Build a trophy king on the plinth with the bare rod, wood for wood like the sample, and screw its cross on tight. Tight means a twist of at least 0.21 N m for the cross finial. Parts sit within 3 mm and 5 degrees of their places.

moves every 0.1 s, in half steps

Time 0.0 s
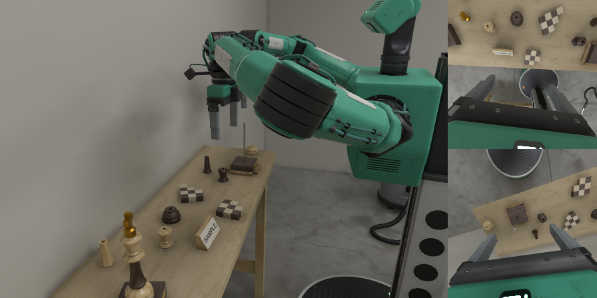C521 R522570542499600500459500409110e577528617 L500570460500600500540500591110e528529372

R503498501500500500480 L503498501
R504498511498504494500
R506498526492512486500
R507502555486520475500
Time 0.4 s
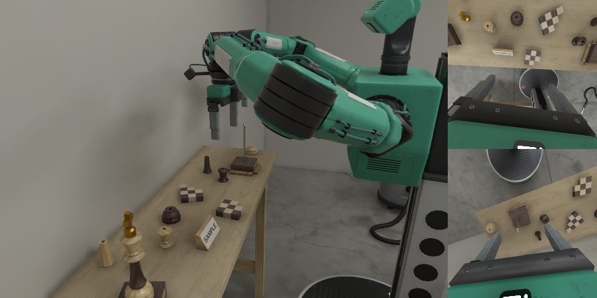C521 R523570546506600496454500411090e577530619 L500570460500600501540499591110e528529372

R508508590480526467500
R508520611478528466500
R507534615476528467500e541554553
R507550609477526468500e538554545
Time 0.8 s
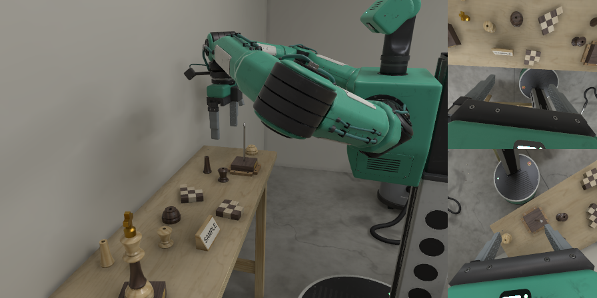C521 R523575569528593476437499423090e585540630 L500570460500600500540500592110e528529372

R505562604478524472500
R506576595478522477500
R505584588478522478500
R507592581479520480500
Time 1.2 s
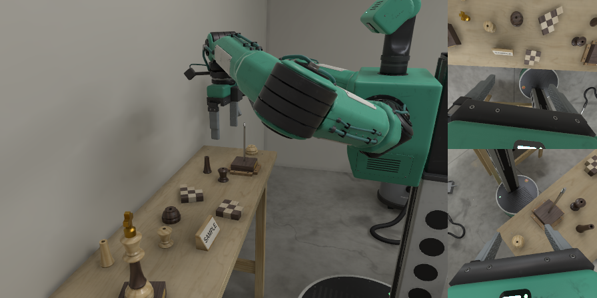C521 R523592589538581456425500434090e592554638 L500570460500600501540500592110e528529372

R506598573478520483500
R506604562478520483500e512566508
R506606553478520483500e503562501
R510592535480516487500
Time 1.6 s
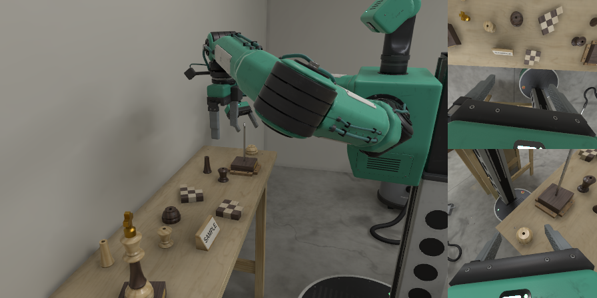C521 R524611601540569439417500444090e595568640 L500569460500600500540500591110e528529372

R510570513484512491500
R507540501491508495500
R504514499
hold
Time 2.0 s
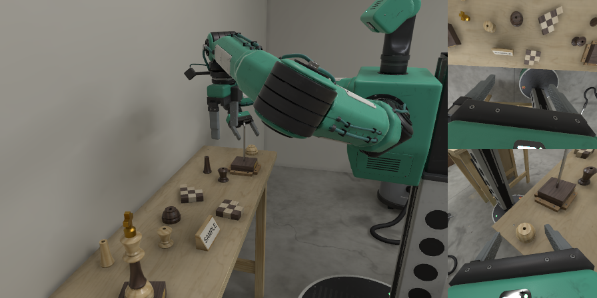C521 R525622603539561432413500450090e596575640 L500570460500600500540500592110e528529372

hold
hold
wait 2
R504496499
hold
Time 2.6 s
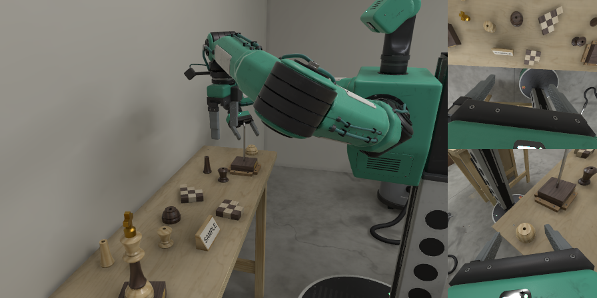C521 R525622603539562432414500450090e596574640 L500570460500600500540500592110e528529372

R504496499
hold
hold
R504516490
R509536479
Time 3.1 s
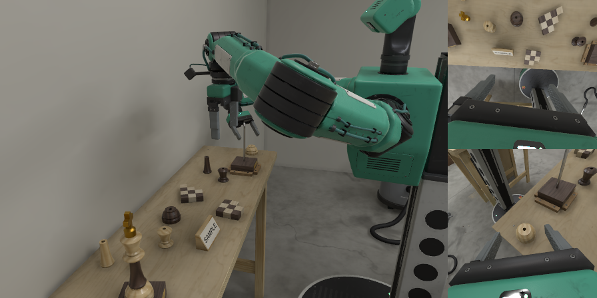C521 R525623602539562432413500450090e597575640 L500570460500600500540500592110e528529372

R514554471
R516560470
R514550477
R511532485
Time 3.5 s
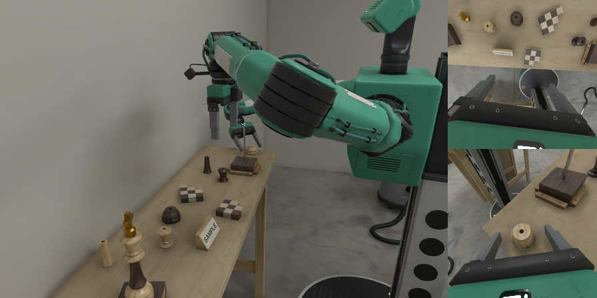C521 R528634596539562432414500450090e598581640 L500570460500600500540500592110e528529372

R506514493e495502498
hold
hold
hold
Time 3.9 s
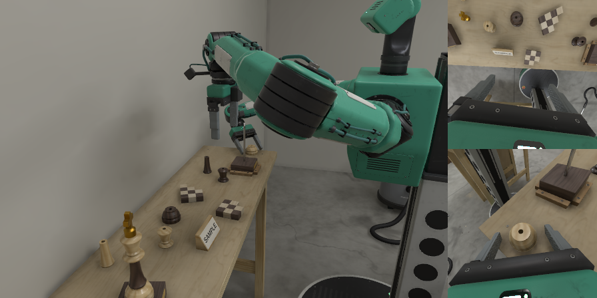C521 R528636595539562432414500450090e598581640 L500570460500600500540500592110e528529372

R502498499500500500460
R502498499500500500460
R502498499500500500460
R503500501501500502460
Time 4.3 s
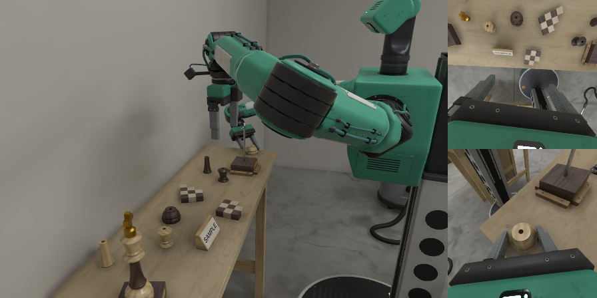C521 R528636595539562432413500450057e598581640 L500570460500600500540500592110e528529372

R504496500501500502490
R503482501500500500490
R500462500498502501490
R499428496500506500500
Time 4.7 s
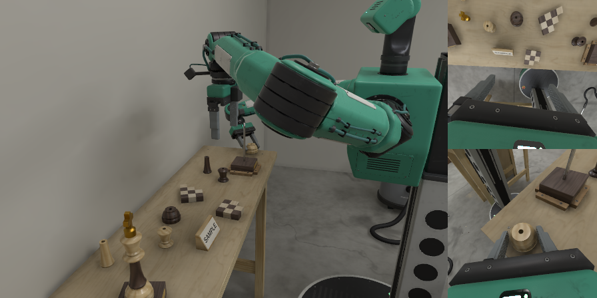C521 R528633595539562432413499450057e599579641 L500570460500600500540500592110e528529372

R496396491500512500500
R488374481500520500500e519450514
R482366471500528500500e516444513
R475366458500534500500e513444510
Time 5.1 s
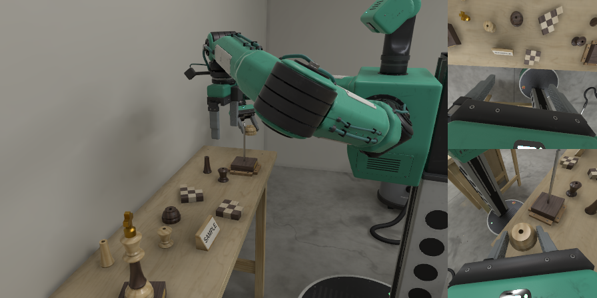C521 R526612593531562428408499460057e603569644 L500569460500600500540500592110e528529372

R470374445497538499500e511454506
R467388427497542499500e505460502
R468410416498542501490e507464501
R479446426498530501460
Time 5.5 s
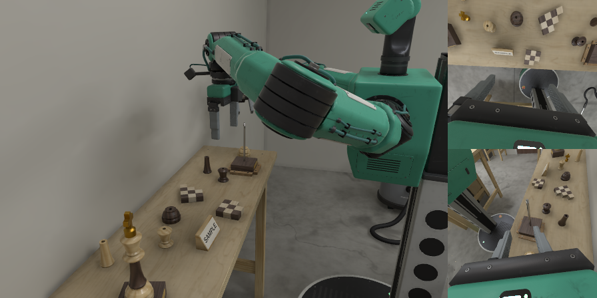C521 R519585577507562422400500491038e605559645 L500570460500600500540500592110e528530372

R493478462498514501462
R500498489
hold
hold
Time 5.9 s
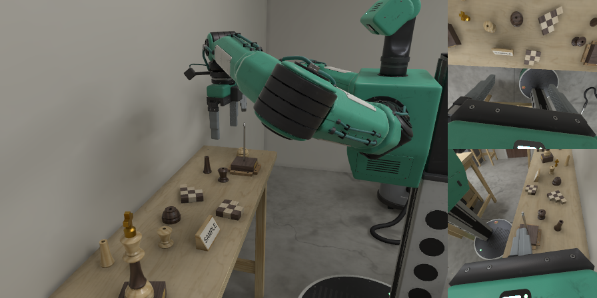C521 R518582572502561421400500497000e605558645 L500570460500600500540500592110e528530373

hold
R502510510500502500540
R501528525500504500540
R503554544500508500540
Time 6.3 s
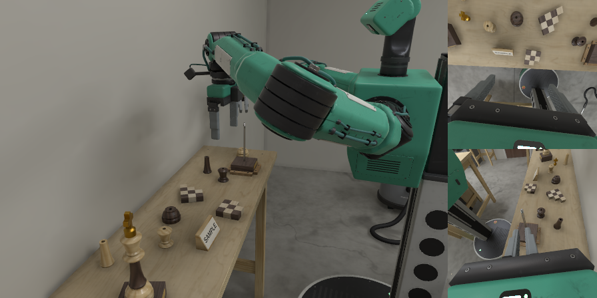C521 R518585574501561421400500499023e607560646 L500570460500600501540500592110e528530373

R502574559500508500540
R503586566500508500540
R501592566500508500529e517534506
R502596558501508502500
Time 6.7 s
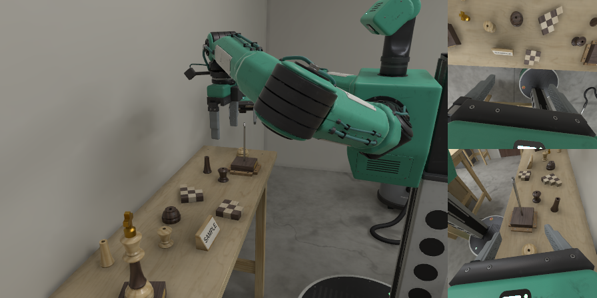C521 R517603588496561421400500505090e612567648 L500569460500600500540500592110e528530373

R500594549503510501500
R501578530502508499500
R500552511
R500526500500502500500
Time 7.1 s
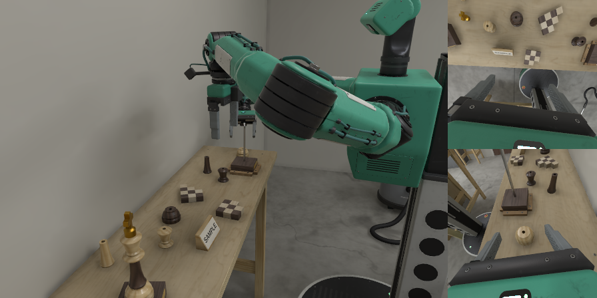C521 R517619595492561421400500510090e614574648 L500569460500600500540500592110e528530372

hold
hold
hold
R503518490
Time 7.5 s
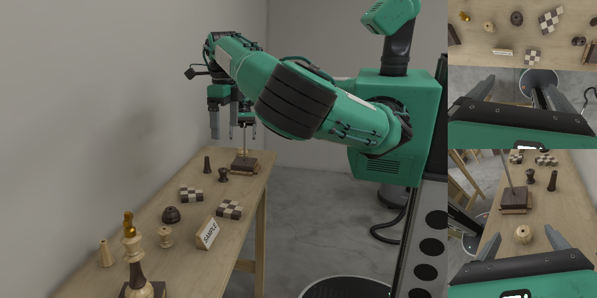C521 R517620595492561421401500510090e614575648 L500570460500600500540500592110e528530372

R501538482
R502556473e486522493
R501562470e484522491
R500552474
